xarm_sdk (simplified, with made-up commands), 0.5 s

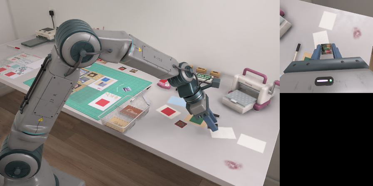R 475 -474 51, 14 -58 -80, -97 -25 1, 35. Camera -273 -547 602, 77 37 -52, 44 -90 1
arm.set_servo_cartesian([474.8, -473.7, 51.3, 179.5, -36.9, -75.3])
arm.set_gripper_position(274)

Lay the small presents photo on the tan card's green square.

arm.set_servo_cartesian([519.8, -401.3, 45.1, 179.9, -36.5, -70.7])
arm.set_gripper_position(272)
